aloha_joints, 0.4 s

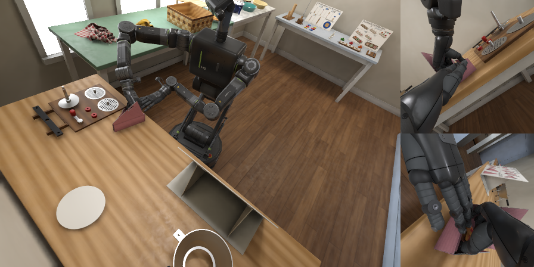R joints 96 61 -107 101 108 -32 -67, 525 -229 854, 44 -2 -90, 8 100 2, 37, tips 16 12 125, 15 82 126, 6 45 63, -10 43 56, -22 41 51. L joints 54 -11 -90 91 -14 -89 80, 410 -220 814, 45 -11 -89, -86 23 -46, 29, tips 55 -104 74, 27 -144 97, 4 -153 102, -18 -145 97, -40 -123 85. Torso joints 242. Base. Camera 1111 346 1676, -64 -18 -75, -46 87 18
[0.940, -0.195, -1.577, 1.596, -0.250, -1.560, 1.404, 0.31, 0.055, -0.104, 0.074, 0.027, -0.144, 0.097, 0.004, -0.153, 0.102, -0.018, -0.145, 0.097, -0.040, -0.123, 0.085, 1.676, 1.070, -1.861, 1.764, 1.889, -0.565, -1.174, 0.38, 0.016, 0.012, 0.125, 0.015, 0.082, 0.126, 0.006, 0.045, 0.063, -0.010, 0.043, 0.056, -0.022, 0.041, 0.051, 0.242, 0.000, 0.000, 0.000]

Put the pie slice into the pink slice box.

[0.930, -0.192, -1.561, 1.584, -0.204, -1.549, 1.395, 0.15, 0.055, -0.104, 0.074, 0.027, -0.144, 0.097, 0.005, -0.143, 0.112, -0.017, -0.131, 0.110, -0.040, -0.123, 0.085, 1.698, 1.080, -1.850, 1.777, 1.887, -0.591, -1.157, 0.58, 0.014, -0.002, 0.123, 0.016, 0.092, 0.125, 0.006, 0.045, 0.063, -0.011, 0.043, 0.056, -0.021, 0.041, 0.051, 0.242, 0.000, 0.000, 0.000]
